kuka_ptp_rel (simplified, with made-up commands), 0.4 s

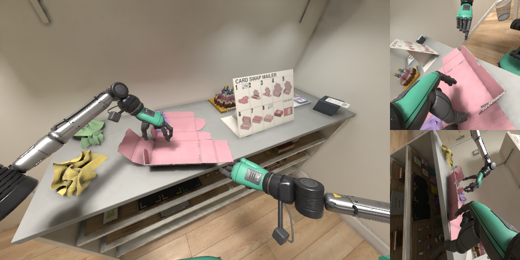R joints 59 92 -89 143 -9 -21 40, 386 -179 52, 57 -2 -82, 40 88 26, 42, tips 15 9 125, 15 90 126, 6 43 74, -10 40 66, -22 39 60. L joints 70 32 -53 76 89 -84 -56, 559 107 98, 1 5 -100, 1 100 5, 78, tips 15 -4 125, 23 -95 127, 6 -98 125, -10 -40 66, -21 -39 59. Torso joints 231. Base. Head -6 33. Camera 150 -9 489, 75 -8 -66, -10 -99 1

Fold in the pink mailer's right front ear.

R: PTP_REL {A1 -0.06, A2 -1.09, A3 -0.02, A4 -1.33, A5 -0.17, A6 0.22, A7 0.13}
R: GRIP(35.0)
R: SET_thumb({thumb_x -0.4, thumb_y 0.5, thumb_z -0.1})
R: SET_index({index_x 0.2, index_y -4.7, index_z 0.0})
R: SET_middle({middle_x 0.0, middle_y 1.0, middle_z 0.1})
R: SET_ring({ring_x 0.0, ring_y -0.6, ring_z -1.0})
R: SET_little({little_x 0.2, little_y -0.1, little_z -1.0})
L: PTP_REL {A1 -1.31, A2 -5.79, A3 -5.17, A4 -4.33, A5 -3.84, A6 5.75, A7 0.48}
L: GRIP(81.1)
L: SET_thumb({thumb_x 0.0, thumb_y 0.2, thumb_z 0.1})
L: SET_index({index_x 0.3, index_y 1.1, index_z 0.1})
L: SET_middle({middle_x 0.0, middle_y 2.2, middle_z 0.5})
L: SET_ring({ring_x 0.1, ring_y -0.9, ring_z -0.6})
L: SET_little({little_x -0.2, little_y -1.2, little_z 0.1})
